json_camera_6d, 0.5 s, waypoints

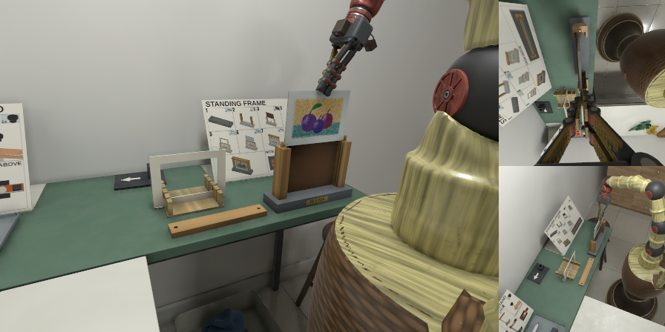R 201 -215 731, -44 89 12, 44 32 -84, 3. Base. Camera 1163, 3 -94 -35
{"arm": {"position": [0.201, -0.215, 0.731], "rotation": [0.786, 0.318, 0.531, 0.437, 0.323, -0.840], "gripper": 0.003}, "base": [0.000, 0.000, 0.000]}

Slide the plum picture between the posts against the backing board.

{"arm": {"position": [0.197, -0.151, 0.756], "rotation": [0.787, 0.319, 0.528, 0.437, 0.316, -0.842], "gripper": 0.000}, "base": [0.000, 0.000, 0.000]}
